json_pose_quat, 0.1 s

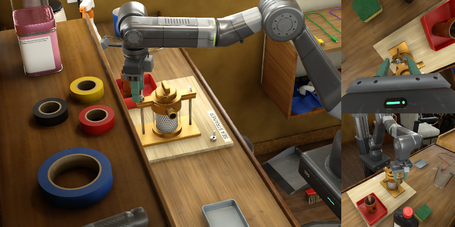R 640 -259 1070, 0 0 -100, -51 -86 0, 48. Base. Camera 1020 1000 1959, -28 -75 -59, -93 37 -3
{"arm": {"position": [0.640, -0.259, 1.070], "rotation": [0.001, 0.964, -0.267, 0.000], "gripper": 0.048}, "base": [0.000, 0.000, 0.000]}

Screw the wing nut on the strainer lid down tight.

{"arm": {"position": [0.636, -0.256, 1.064], "rotation": [0.000, 0.972, -0.233, 0.000]}}
